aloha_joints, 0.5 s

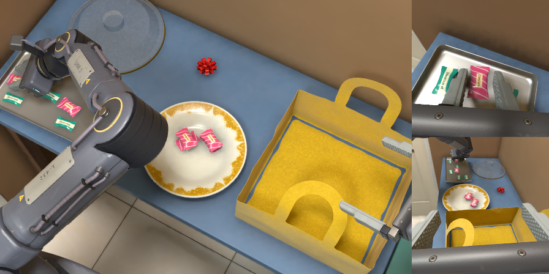R joints 29 25 13 72 42 93 66, 503 -232 289, 8 93 -37, 99 -1 17, 110. L joints -29 71 -81 99 5 42 -90, 394 490 20, -30 68 -67, 91 41 0, 34. Torso joints 359. Camera 98 -222 1124, 34 25 -91, 58 -81 0
[-0.501, 1.232, -1.413, 1.727, 0.079, 0.734, -1.576, 0.31, 0.498, 0.434, 0.234, 1.252, 0.733, 1.630, 1.152, 1.00, 0.359]

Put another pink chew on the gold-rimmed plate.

[-0.501, 1.234, -1.413, 1.729, 0.078, 0.733, -1.575, 0.21, 0.498, 0.434, 0.234, 1.252, 0.733, 1.630, 1.152, 1.00, 0.359]
